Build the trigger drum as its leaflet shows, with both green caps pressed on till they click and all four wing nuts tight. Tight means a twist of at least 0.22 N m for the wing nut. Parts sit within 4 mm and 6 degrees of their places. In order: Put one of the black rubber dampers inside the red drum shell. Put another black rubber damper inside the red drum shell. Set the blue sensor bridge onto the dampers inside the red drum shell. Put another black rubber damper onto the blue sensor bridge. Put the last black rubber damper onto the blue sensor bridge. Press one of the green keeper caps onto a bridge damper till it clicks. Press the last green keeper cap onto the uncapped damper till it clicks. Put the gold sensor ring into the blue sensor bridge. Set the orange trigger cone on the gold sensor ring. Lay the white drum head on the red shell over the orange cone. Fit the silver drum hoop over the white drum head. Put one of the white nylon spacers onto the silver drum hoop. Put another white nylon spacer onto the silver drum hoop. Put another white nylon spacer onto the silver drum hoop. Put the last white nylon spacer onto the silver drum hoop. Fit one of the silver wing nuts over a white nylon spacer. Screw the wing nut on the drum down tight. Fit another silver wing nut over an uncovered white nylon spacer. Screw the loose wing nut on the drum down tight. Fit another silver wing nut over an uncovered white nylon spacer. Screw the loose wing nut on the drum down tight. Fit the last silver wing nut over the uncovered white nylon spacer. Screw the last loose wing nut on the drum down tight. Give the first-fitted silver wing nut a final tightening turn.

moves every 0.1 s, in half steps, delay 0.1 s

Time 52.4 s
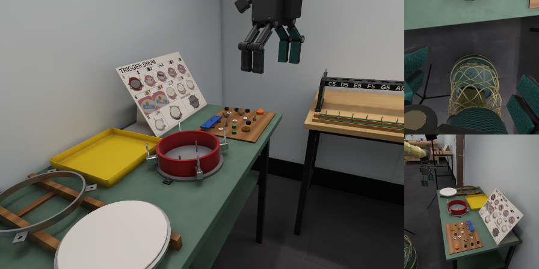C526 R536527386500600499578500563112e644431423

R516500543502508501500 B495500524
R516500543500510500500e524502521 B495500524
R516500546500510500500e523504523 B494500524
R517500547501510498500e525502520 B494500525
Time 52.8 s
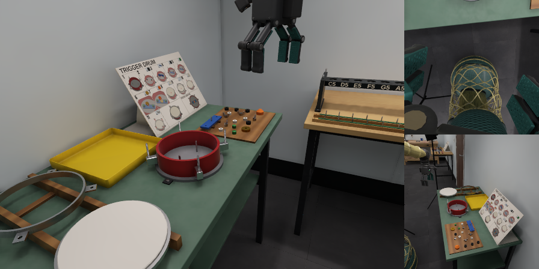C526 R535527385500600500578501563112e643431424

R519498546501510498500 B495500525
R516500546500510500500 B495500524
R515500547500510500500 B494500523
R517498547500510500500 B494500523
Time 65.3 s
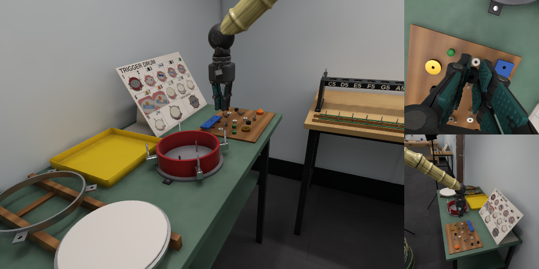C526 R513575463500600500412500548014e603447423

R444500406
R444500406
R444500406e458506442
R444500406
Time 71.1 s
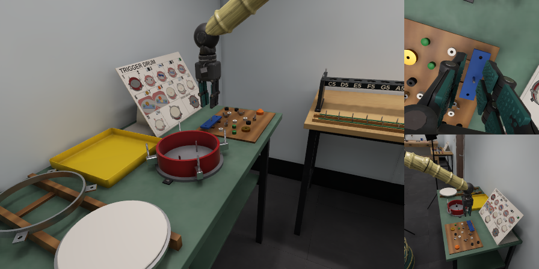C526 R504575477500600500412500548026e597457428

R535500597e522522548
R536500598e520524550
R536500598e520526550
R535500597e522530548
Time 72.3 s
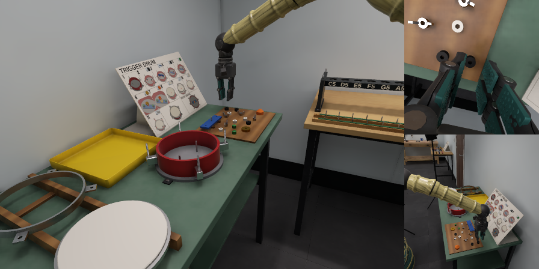C526 R523588528501600499412501547026e605478457

hold
R501500498
hold
hold
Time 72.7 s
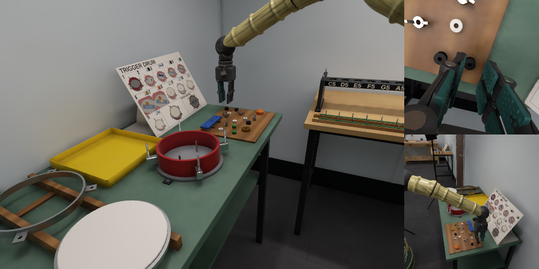C526 R523590528500600500412500547026e605479457

R501512496
R502526494
R501536496
R503538497
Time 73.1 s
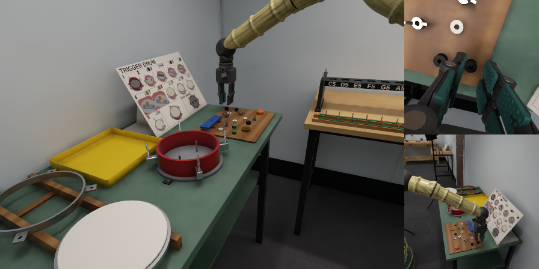C526 R523593528500600500412500547026e604480457

R501532498
R500518497
R500506497
hold
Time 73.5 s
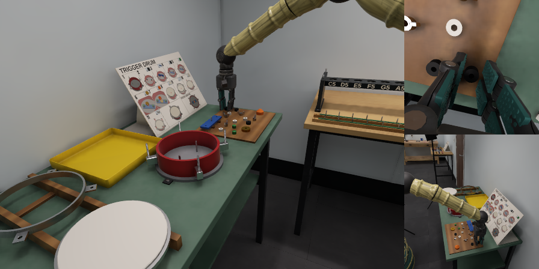C526 R523600528500600500412500547026e603483458

R500500500502500501474
R500500500
R500498500500500500500
hold
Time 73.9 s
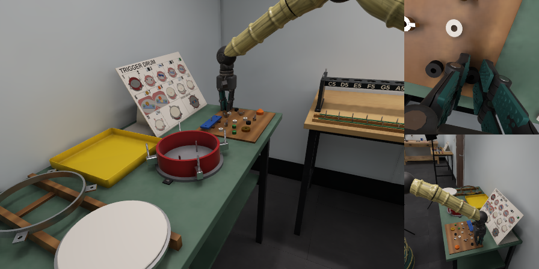C526 R524600527500600500412500547015e603482458

hold
hold
R500478497
R500456497
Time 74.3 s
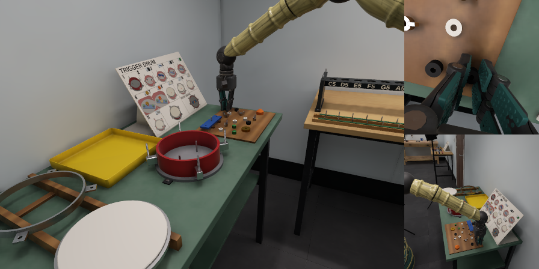C526 R523600528500600500412500547014e603483458

R501426496
R499406492
R489408467
R480426438
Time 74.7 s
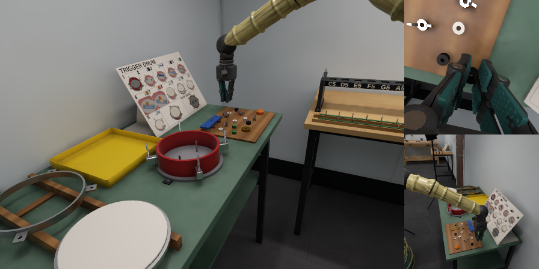C526 R523586527500600500412500548014e606475456

R471454414
R466478402
R466494396
R464500395
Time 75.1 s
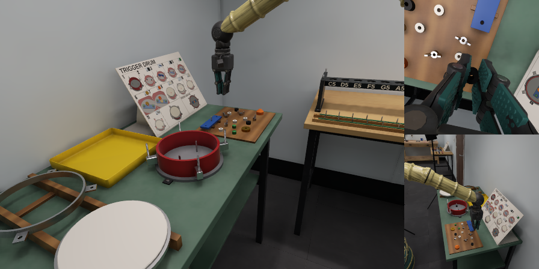C526 R517575510500600501412500547014e606464446

R464498395e475470444
R466498396
R466498396
R465498398
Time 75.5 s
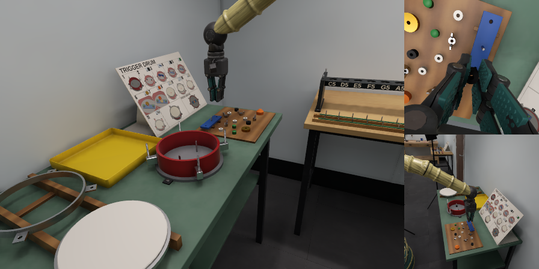C526 R510575487500600500412500548014e601457434

R465500398
R466500396
R466500396
R466500396
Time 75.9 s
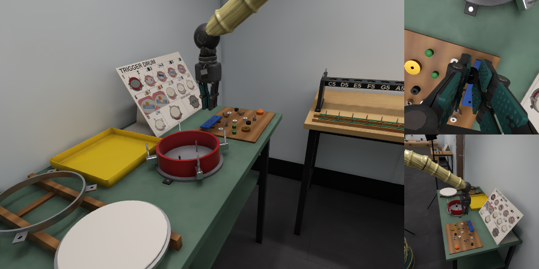C526 R502575465500600500412500547014e595453422

R466500396e472490438
R465504398
R468518406
R473536418
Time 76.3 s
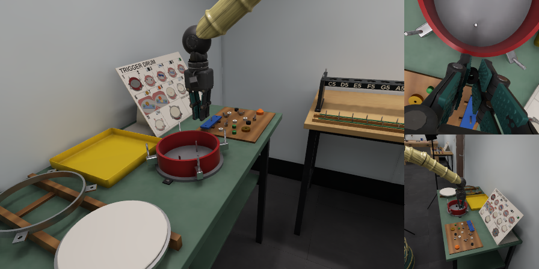C526 R494575443500600501412500547014e589451409

R484548449
R493548478
R498534493
R500518500
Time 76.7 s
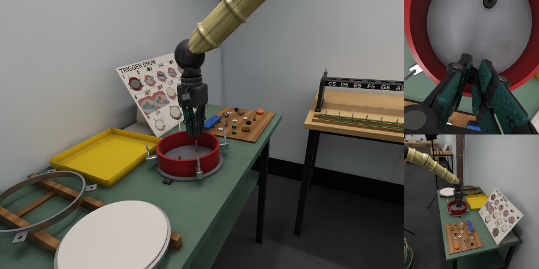C526 R490584431500600500412500548014e583454403

R500504500500500500500
hold
R500500500
hold
hold
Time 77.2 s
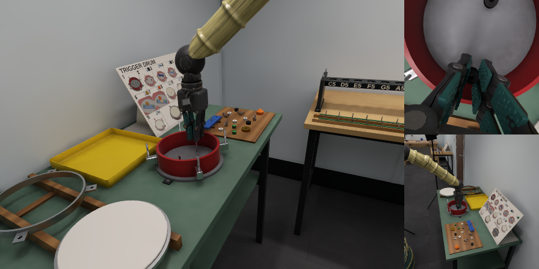C526 R490587430500600500412500547014e582455404

hold
R501506498
R501512498
R501518498
R500520500
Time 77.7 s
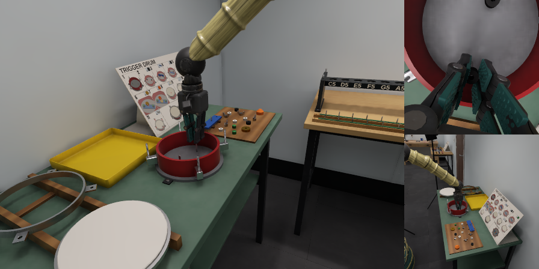C526 R490589430500600500412500547014e582456404

R500514500
hold
hold
hold
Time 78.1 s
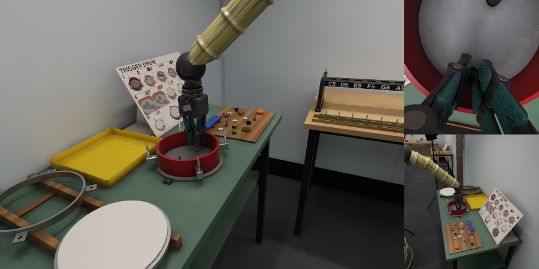C526 R490591430500600500412500547014e581457405

R500512500
R500524500
R500532500
R500532500
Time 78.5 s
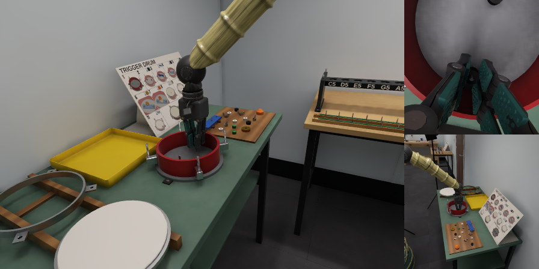C526 R490594430500600500412500547015e580459405

R501526498
R500516500500500500511
hold
hold
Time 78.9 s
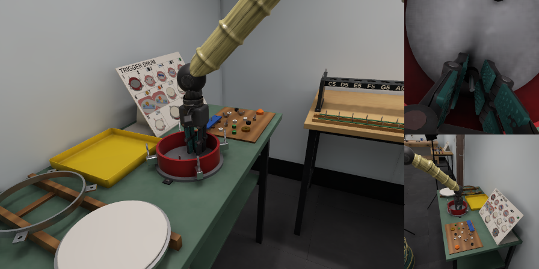C526 R490599431500600500412500547025e578462406

R501502498
hold
hold
R500484500
R500462500e513480488
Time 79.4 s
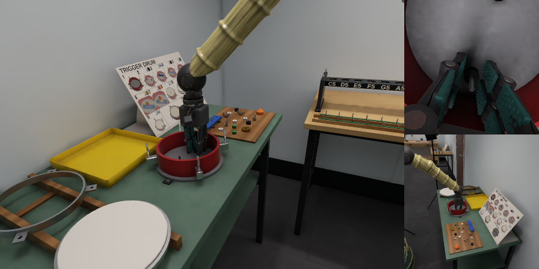C526 R490599430500600500412500547026e577462406

R501436498e523468486
R502420501500500500524
R506416521
R510424543500500500500
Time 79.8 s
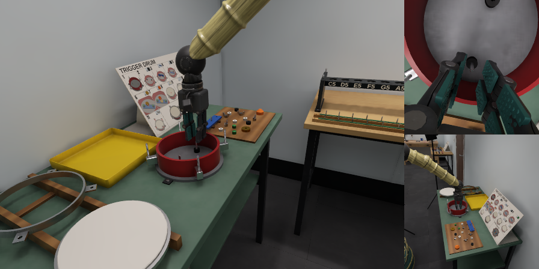C526 R490585431500600500412500548026e582455404

R516448570
R520472589
R521490601
R521498601500502500500
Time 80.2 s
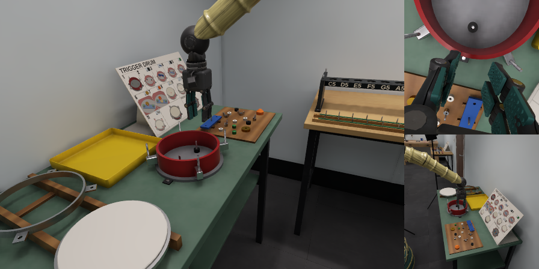C526 R494575447500600500412500548049e590452411

R524500600e513516549
R524500598
R524504598
R522512596
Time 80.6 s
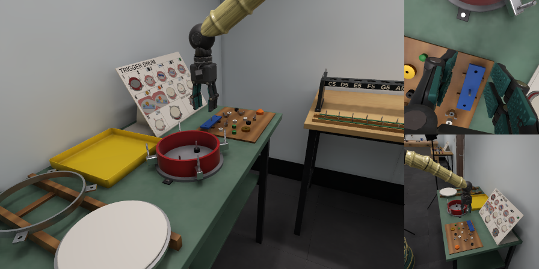C526 R499575469500600500412500548050e593455423

R519528585
R514544566
R508550539
R502544515
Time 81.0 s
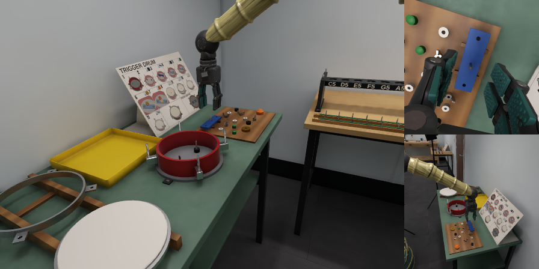C526 R503582486500600499412501548050e595463434

R502528501
R500514497
R500504497
hold
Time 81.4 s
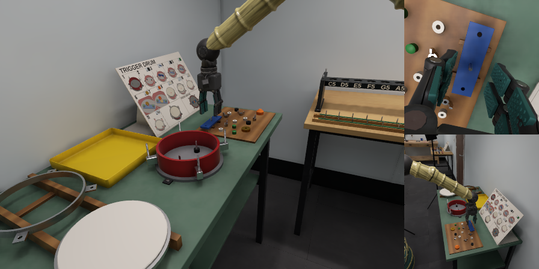C526 R504588487500600500412500548050e593466436

hold
hold
R501512498
R501526498
R503538500500498500500
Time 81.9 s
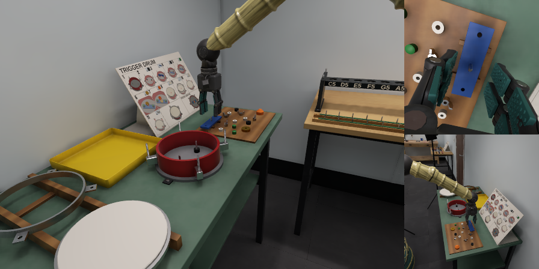C526 R504589487500600500412500548050e593467436

R502540501
R500532500
R498520499
hold
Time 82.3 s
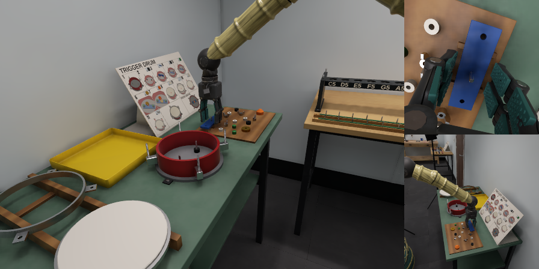C526 R504597487500600500412500547050e591471438

R501502498
R501500498500500500460
R501500498500500500460
R500498500500500500460
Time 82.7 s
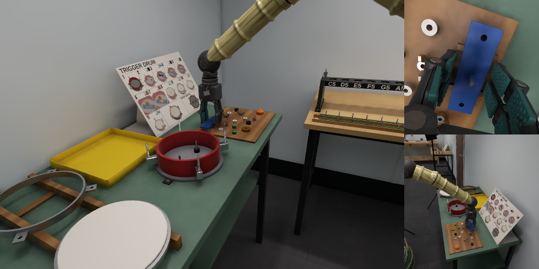C526 R504598487500600500412500547045e590471438

R500498500500500500490
R498498499500500500490
R500500497500500500490
hold
R500498500
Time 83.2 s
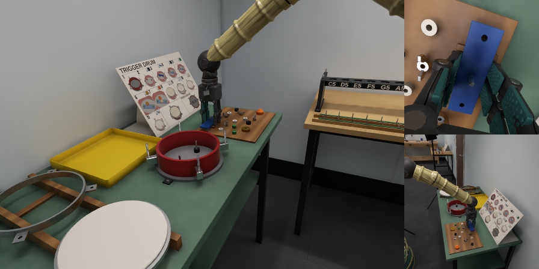C526 R504598487500600500412500547038e590471438

hold
hold
hold
R501478498
R501454498
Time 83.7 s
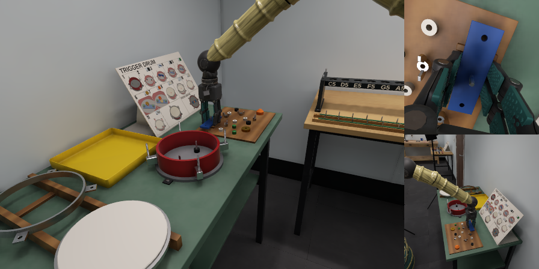C526 R504598487500600500412500547038e590471438

R500424494
R496406486
R488414455e511452457
R481438425
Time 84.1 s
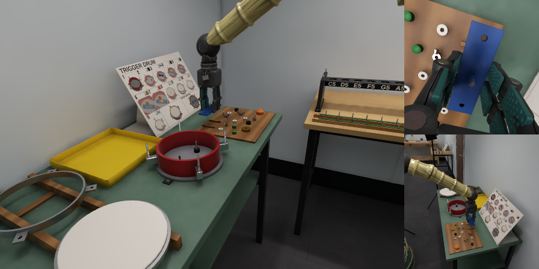C526 R503581485499600500412500548038e595464435

R472466404
R469484396
R470498394
R470500394
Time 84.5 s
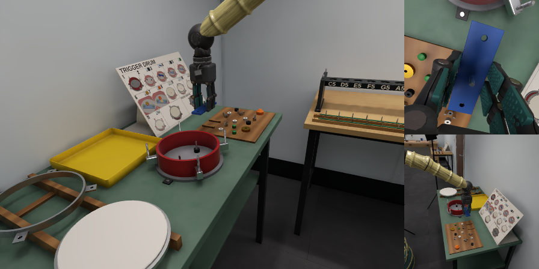C526 R497575464500600500412500548038e593456423

R470498391
R470498391
R471502393e474490435
R470506394
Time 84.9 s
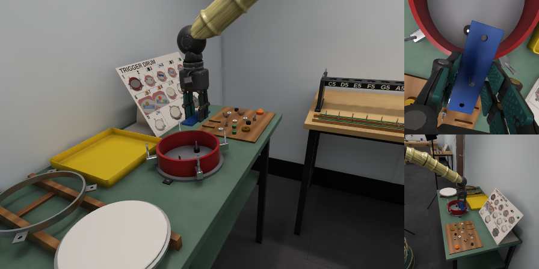C526 R490575441500600500412500548038e588453410

R471518403
R476534415
R485548447
R494550476
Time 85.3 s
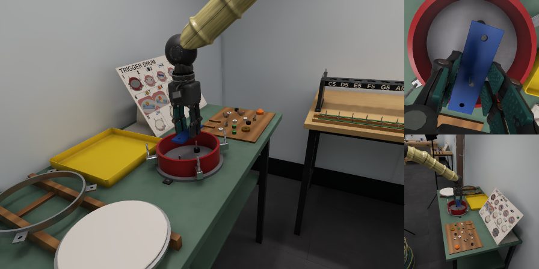C526 R484580421500600500412500547038e582453397

R498534493
R500518500
R500506500
hold
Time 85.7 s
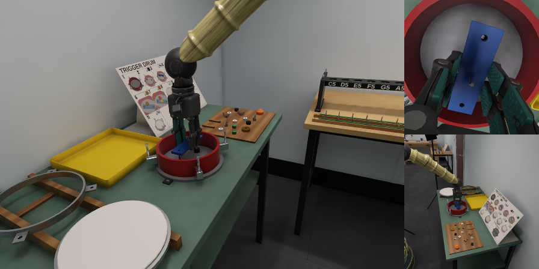C526 R484587419500600500412500547038e578457397

hold
R500504500
R500510500
R500516500
R500518500
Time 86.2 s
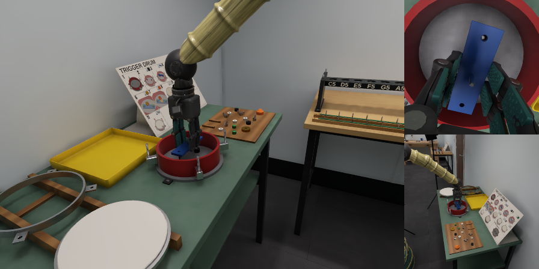C526 R484588419500600500412500547038e578457397

R500512500
hold
hold
R500514500
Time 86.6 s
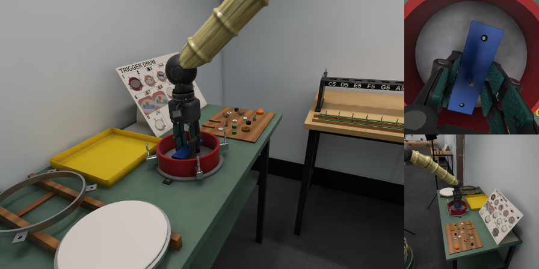C526 R484591419500600500412500547038e577459398

R500526500
R500528500
R500518500500500500512
R500508500
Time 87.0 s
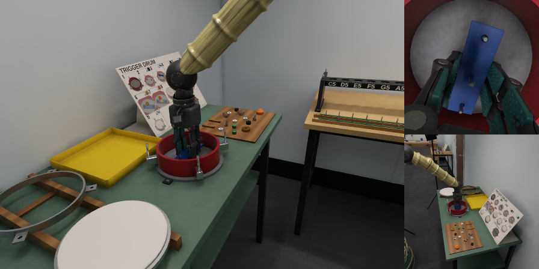C526 R484596420500600500412500547038e575461398

hold
hold
hold
hold
R501480498
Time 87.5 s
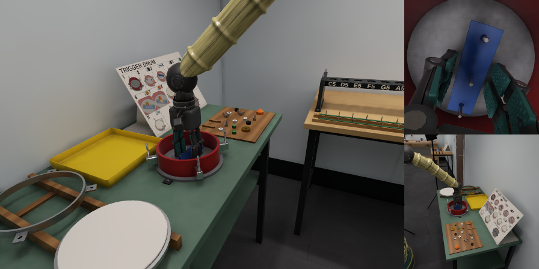C526 R484597420500600500412500547050e575462399

R500456500
R503428503
R506416511500500500477e535460491
R518424540
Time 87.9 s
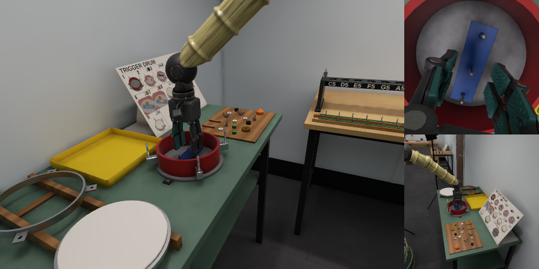C526 R484588420500600500412500547050e578457398

R533442569
R543468591
R545488598
R545498598
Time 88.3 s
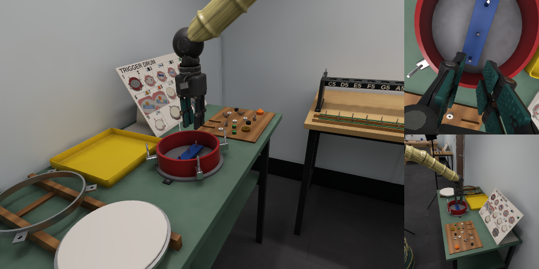C526 R491575433500600500412500548027e587451404

R546500599
R548500597
R546500599e529504549
R545500598
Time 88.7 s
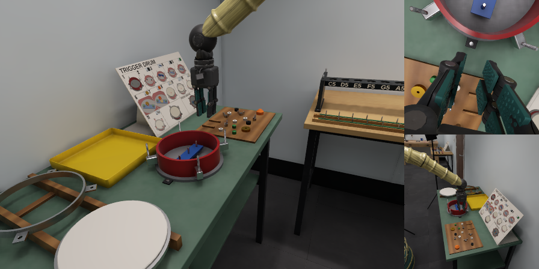C526 R501575455500600499412500548027e595451417

R545498598
R546498599
R546500599
R546500596
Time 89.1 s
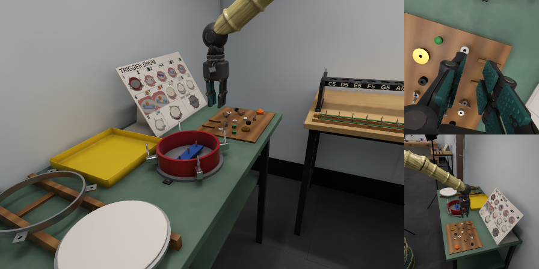C526 R511575476500600499412500548027e602453429

R546500599
R548498597
R546500599
R545504598e526524544
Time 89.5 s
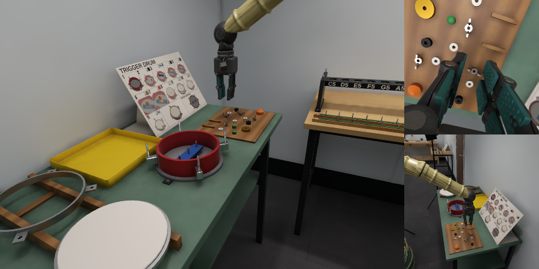C526 R522575498500600499412501548027e609457441

R543510593e521528542
R538530581e514534542
R530550566
R517558539
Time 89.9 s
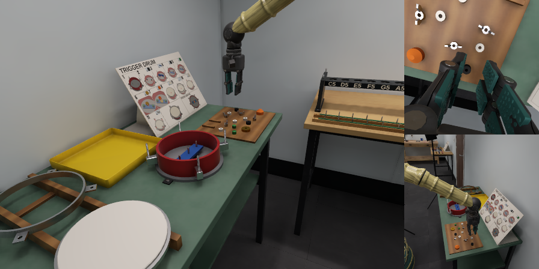C526 R531578518500600499412501548027e614463451

R507552514
R503534500
R500516497
R498504499502500501500
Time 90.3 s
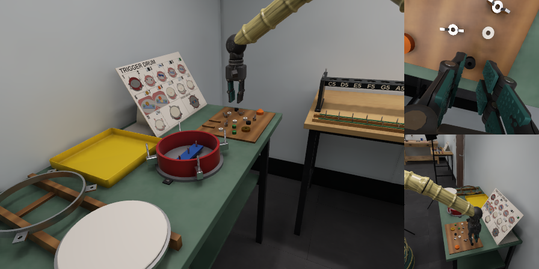C526 R534589523501600499412501547027e613470456

hold
hold
R500498497
hold
hold
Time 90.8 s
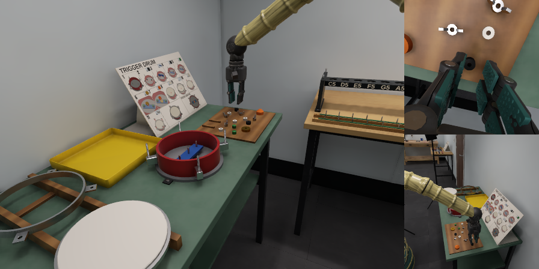C526 R534590523500600500412500547027e613470456

R503512497
R504526495
R503536497
R501538498
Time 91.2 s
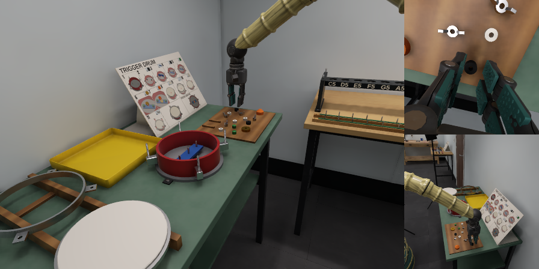C526 R534594523500600500412500547027e613471456

R503532497
R500520497
hold
hold
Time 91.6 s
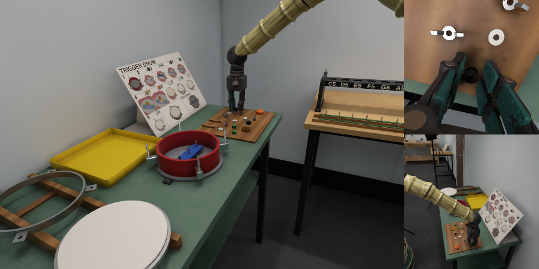C526 R535600523500600500412500547027e611474458

R501500498500500500474
hold
hold
hold
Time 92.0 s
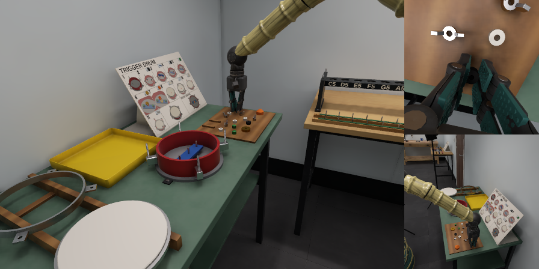C526 R535600523500600500412500547014e611474458

hold
hold
R500478500
R498454499
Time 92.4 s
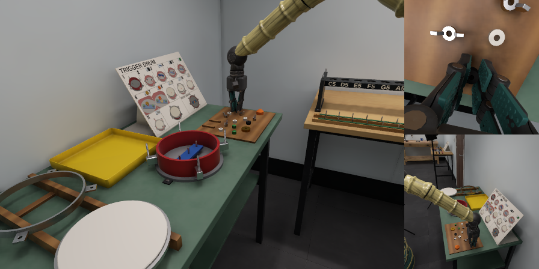C526 R535600523500600500412500547014e611474458

R500424497
R498406490
R485408466
R472426438
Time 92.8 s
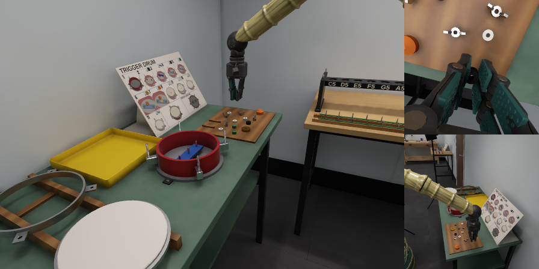C526 R534583521500600500412500548014e615467455

R459456416
R452480405e471466445
R454496401e465474446
R454498401e468478448
